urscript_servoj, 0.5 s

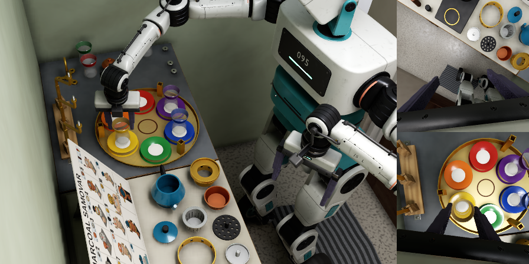R joints 87 31 -99 62 87 -89 150, 563 -296 103, -10 -18 -98, -88 48 0, 56. L joints 106 66 -87 136 107 -97 97, 300 240 258, 0 0 -100, 43 -90 0, 128. Torso joints 387. Base. Camera 957 722 1352, -36 -53 -76, -86 51 5
servoj([1.5137, 0.5448, -1.7322, 1.0884, 1.5134, -1.5544, 2.6264]) # right
rq_move(143) # right
servoj([1.8499, 1.1498, -1.5160, 2.3797, 1.8749, -1.7008, 1.7011]) # left
rq_move(0) # left
set_torso([0.387])
set_base([0.000, 0.000, 0.0000])

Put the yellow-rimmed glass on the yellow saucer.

servoj([1.4976, 0.5383, -1.7324, 1.0744, 1.5065, -1.5408, 2.6219]) # right
rq_move(116) # right
set_base([0.000, 0.000, 0.0003])
